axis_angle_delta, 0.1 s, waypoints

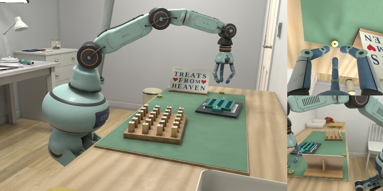R 577 280 81, 1 0 -100, -95 30 -1, 33, tips 0 -25 146, 20 12 146, -21 12 146. Base. Camera 652 -1195 345, -31 92 -24, 94 33 3

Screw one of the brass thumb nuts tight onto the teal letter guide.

position: 0.0 0.0 -2.6; rotation: 0.54 -0.27 -0.80 0.2; gripper: 3.6; thumb: 0.0 -0.1 0.1; index: 0.2 0.1 0.1; middle: -0.2 0.1 0.1
base: 0.0 0.0 0.0
